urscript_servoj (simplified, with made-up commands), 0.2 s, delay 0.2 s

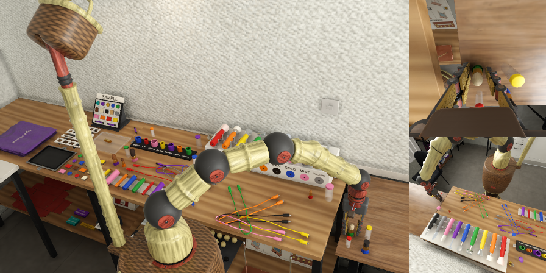R joints 47 55 23 54 0 48 -48, 545 -544 -20, -1 1 -100, 2 -100 -1, 35. Torso joints 246. Base. Camera -702 -671 1319, 70 44 -57, 46 -88 -11
servoj([0.8150, 0.9661, 0.4046, 0.9354, 0.0021, 0.8385, -0.8369])
rq_move(188)
set_torso([0.246])
set_base([0.000, 0.000, 0.0000])

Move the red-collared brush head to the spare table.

servoj([0.8155, 0.9444, 0.4037, 0.9470, 0.0022, 0.8492, -0.8374])
